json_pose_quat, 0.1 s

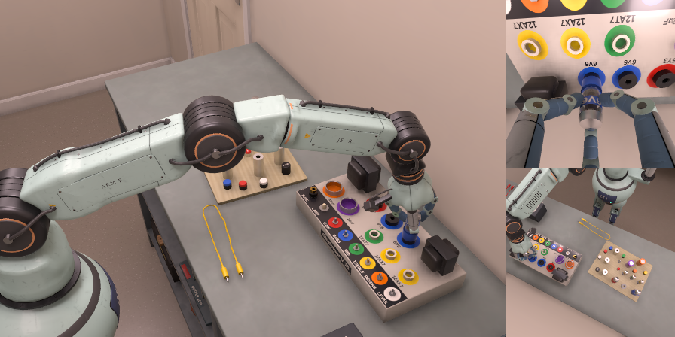R 712 -229 116, 24 -3 -97, 57 81 12, 22, tips 0 -18 145, 16 11 144, -16 10 145. Base. Camera 84 -777 951, 32 68 -66, 89 -46 -4
{"arm": {"position": [0.712, -0.229, 0.116], "rotation": [0.123, 0.304, 0.945, 0.022], "gripper": 0.022, "thumb": [0.000, -0.018, 0.145], "index": [0.016, 0.011, 0.144], "middle": [-0.016, 0.010, 0.145]}, "base": [0.000, 0.000, 0.000]}

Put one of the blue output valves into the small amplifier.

{"arm": {"position": [0.713, -0.229, 0.113], "rotation": [0.121, 0.304, 0.945, 0.022], "gripper": 0.013, "thumb": [0.000, -0.019, 0.145], "index": [0.017, 0.011, 0.144], "middle": [-0.017, 0.010, 0.145]}}
